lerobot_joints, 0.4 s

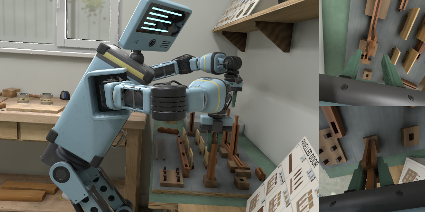R joints 127 60 -95 119 95 -90 -32, 442 -279 162, 0 0 -100, 100 0 0, 22. L joints 136 25 -97 76 -74 94 -39, 585 150 257, 1 0 -100, -100 -1 -1, 40. Torso joints 388. Base. Camera 226 -1318 504, 1 98 -18, 100 0 6
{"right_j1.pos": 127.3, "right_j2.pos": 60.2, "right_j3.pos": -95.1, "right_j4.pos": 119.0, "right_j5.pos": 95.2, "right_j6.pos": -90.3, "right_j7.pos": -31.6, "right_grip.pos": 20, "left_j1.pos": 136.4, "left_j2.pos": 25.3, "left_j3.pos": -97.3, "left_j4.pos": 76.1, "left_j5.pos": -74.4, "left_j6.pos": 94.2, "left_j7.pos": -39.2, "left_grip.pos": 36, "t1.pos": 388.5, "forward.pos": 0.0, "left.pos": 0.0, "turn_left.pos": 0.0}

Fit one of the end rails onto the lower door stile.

{"right_j1.pos": 129.7, "right_j2.pos": 59.5, "right_j3.pos": -92.8, "right_j4.pos": 117.8, "right_j5.pos": 98.5, "right_j6.pos": -93.7, "right_j7.pos": -31.8, "right_grip.pos": 0, "left_j1.pos": 140.2, "left_j2.pos": 37.3, "left_j3.pos": -95.5, "left_j4.pos": 87.9, "left_j5.pos": -73.0, "left_j6.pos": 98.2, "left_j7.pos": -38.5, "left_grip.pos": 39, "t1.pos": 388.4, "forward.pos": -0.1, "left.pos": 0.0, "turn_left.pos": 0.0}
